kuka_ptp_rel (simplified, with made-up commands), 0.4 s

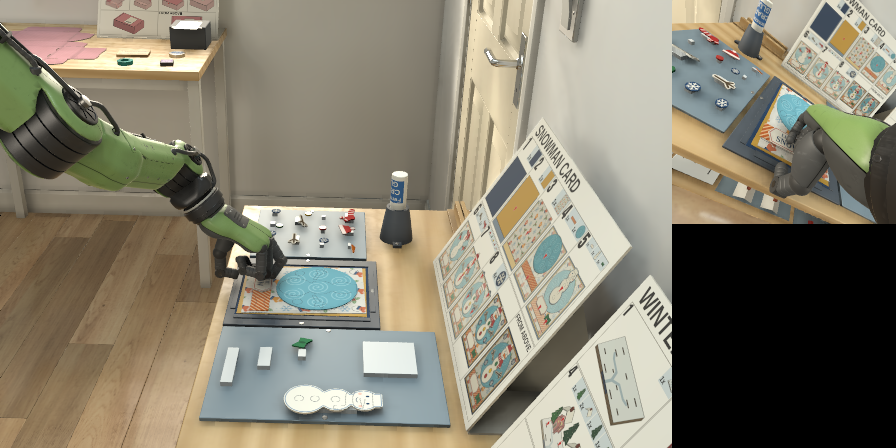R joints -3 37 61 -64 98, 308 -579 2, -1 -1 -100, -15 -99 1, 19, tips 17 23 107, 17 70 106, 6 43 74, -10 40 66. Torso joints 854. Base. Camera -768 -639 645, 89 -6 -45, -6 -100 2

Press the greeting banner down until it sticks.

PTP_REL {A1 -3.95, A2 2.07, A3 7.52, A4 -5.58, A5 3.11}
GRIP(9.7)
SET_thumb({thumb_x 0.5, thumb_y 9.1, thumb_z -2.5})
SET_index({index_x 1.7, index_y -10.3, index_z -5.0})
SET_middle({middle_x 0.0, middle_y 0.0, middle_z -2.6})
SET_ring({ring_x 0.0, ring_y 0.0, ring_z -1.6})
